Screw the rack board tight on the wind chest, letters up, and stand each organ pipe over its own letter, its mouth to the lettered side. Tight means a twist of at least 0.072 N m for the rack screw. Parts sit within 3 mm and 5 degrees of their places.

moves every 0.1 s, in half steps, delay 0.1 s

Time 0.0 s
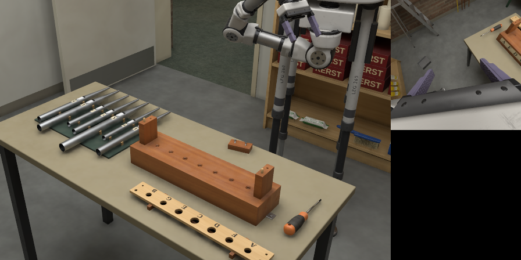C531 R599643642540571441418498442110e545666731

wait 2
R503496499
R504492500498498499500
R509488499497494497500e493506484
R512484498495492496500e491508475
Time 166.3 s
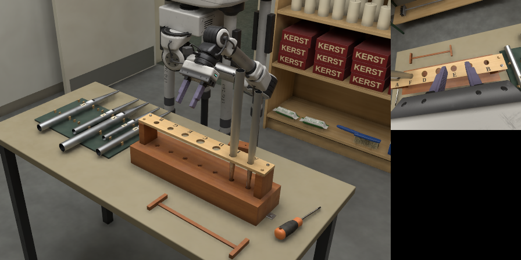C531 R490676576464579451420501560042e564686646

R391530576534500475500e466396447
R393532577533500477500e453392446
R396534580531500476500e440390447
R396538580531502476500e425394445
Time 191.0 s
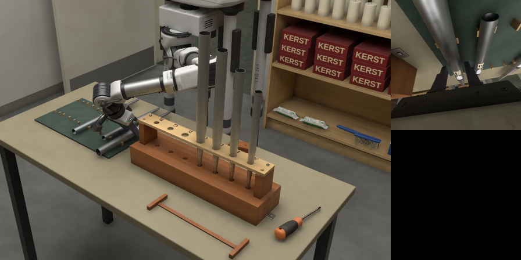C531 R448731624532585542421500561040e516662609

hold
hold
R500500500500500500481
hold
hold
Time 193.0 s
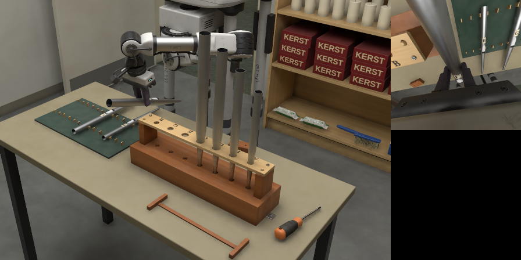C531 R463690613503600505421499561026e550646638

R563382448436500551500
R561380445436500549500
R564380440436500549500
R563382435439500548500
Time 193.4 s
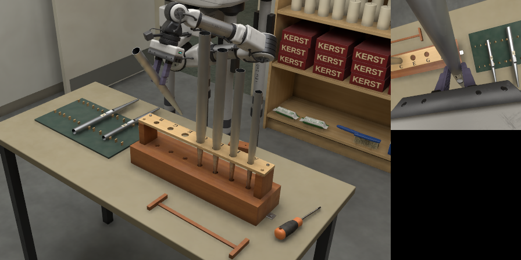C531 R476665602468585459422500562026e568664657

R565386427449498540500
R561396419460498529500
R551418402475500518500
R542444388
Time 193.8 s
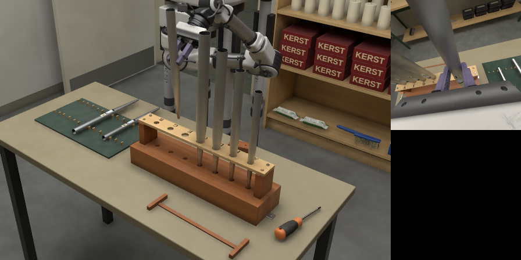C531 R490642586449556435421500562026e570676657

R532474392
R521496411
R509516447
R502528479
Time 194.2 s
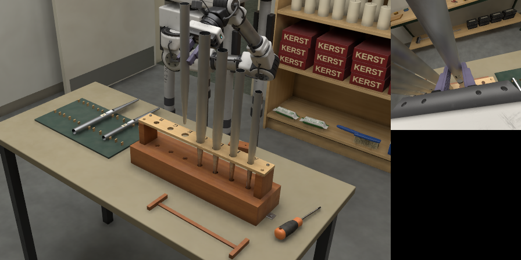C531 R496638566448554434422500562026e566674649

R497522497
hold
R500502500500500500500
R500500500
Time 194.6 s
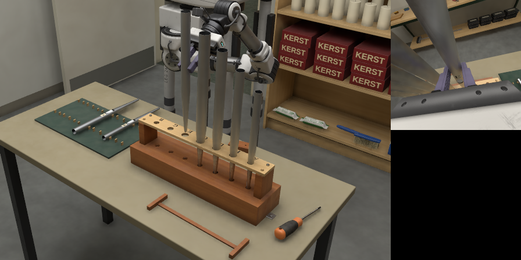C531 R496641564448554434422500562026e566676650

R500502500
R499516502499500502500
R499536502
R500558500
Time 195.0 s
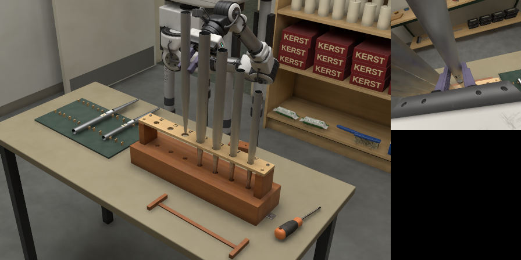C531 R496644564448553433421500562026e567679651

R500574500
R502580501
R500574500
R499558502
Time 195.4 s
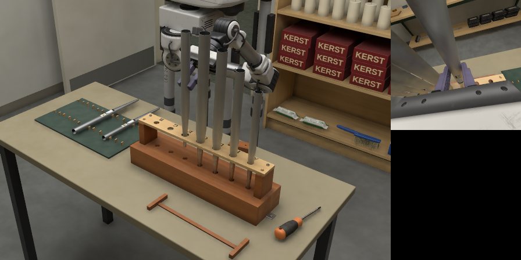C531 R496659564447553433422500562026e568692654

R499542502
R502526501
R502516501
R500508500
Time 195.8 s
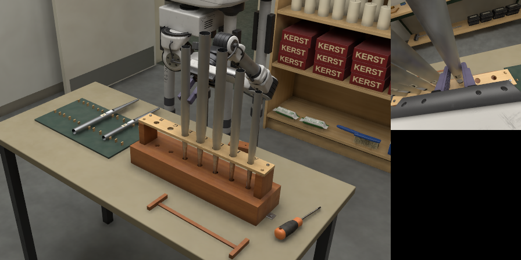C531 R496667565447553433422500562026e568697656

hold
hold
R498502499500500500513
hold
hold
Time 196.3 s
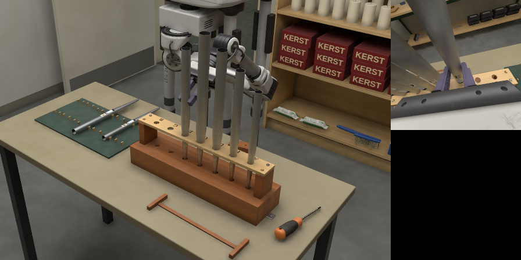C531 R496668565447553433422500562026e568697656

hold
hold
hold
hold
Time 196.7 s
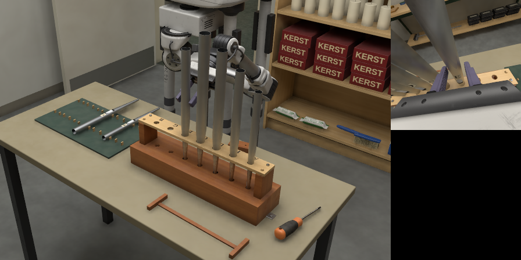C531 R495668565447553434422500562039e568697656

hold
hold
R513500516
R522500537500500500496
R509504562503498499500
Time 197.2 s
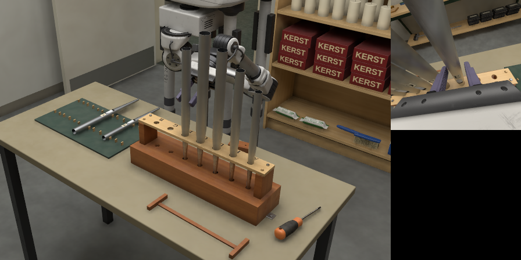C531 R497668567447553434422500562039e569699659

R481508577505500498500
R436518571512500492500
R401530557521500485500
R386544557532502474500
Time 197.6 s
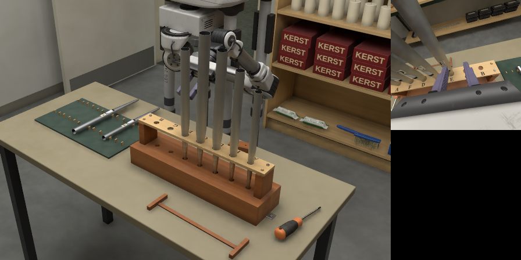C531 R489671581450559436421499561035e570693661

R390552567542502467500
R398556575547500465500
R403558579548500462500
R404558581550500462500
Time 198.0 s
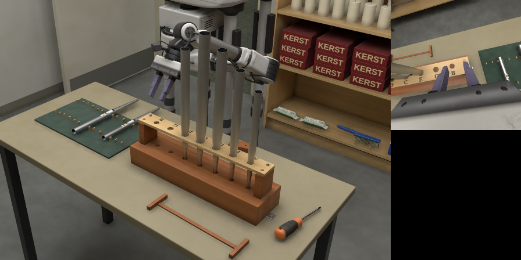C531 R467682595467585458421499561035e561667643

R407556583550500462500
R409554584550500462500e374428396
R410552586550502462500
R410552586550502462500
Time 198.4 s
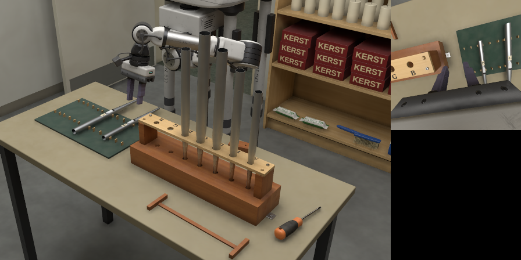C531 R448693613494600492421500561035e536651622

R410552586550500462500
R408550586548500463500
R408548586544500466500
R407548583535500473500
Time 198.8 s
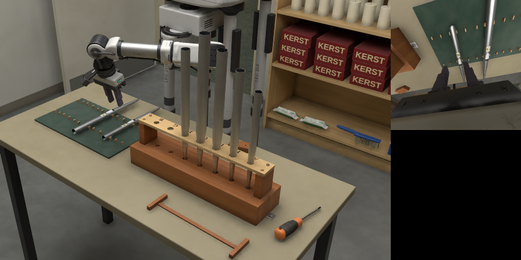C531 R429704631521594527421501561035e502650608

R412548578525500482500
R434552566515500491500
R459556552508500497500
R484550533
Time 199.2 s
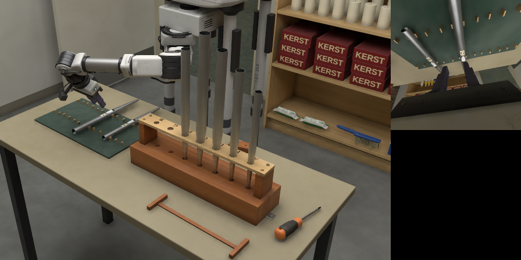C531 R413715646533585542421501561035e480658605

R499536519
R503518508
hold
hold
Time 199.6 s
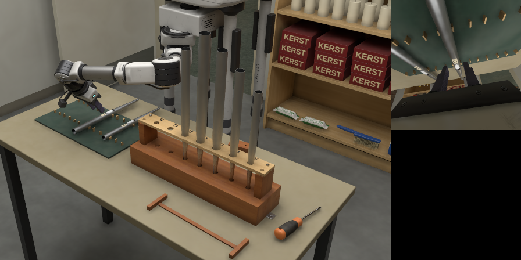C531 R412721650533584542421501561035e479660604

hold
R505514504e503514497
R510528508
R511540511
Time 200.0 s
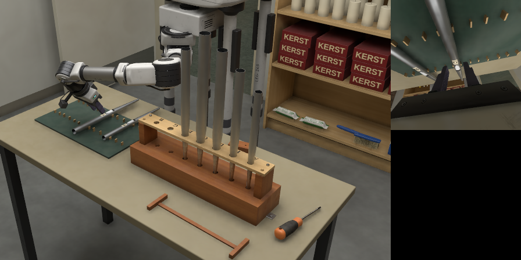C531 R413724651533585542421500561035e480662604

R509542510500502500500
R506536507
R503524503
R500512500
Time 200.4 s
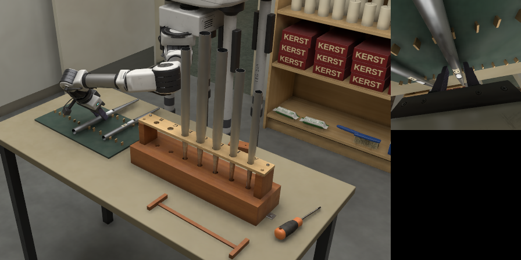C531 R415732652533585542421500562035e480666603

R500504500
hold
R500500500500500500481
hold
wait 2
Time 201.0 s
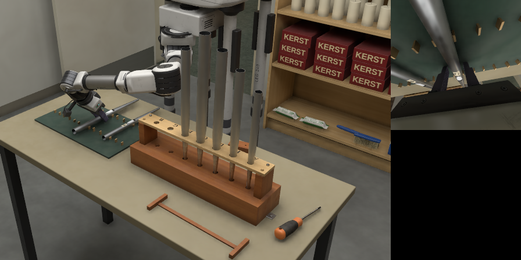C531 R415732652533585542421500562035e480666603

hold
hold
hold
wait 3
R500480500
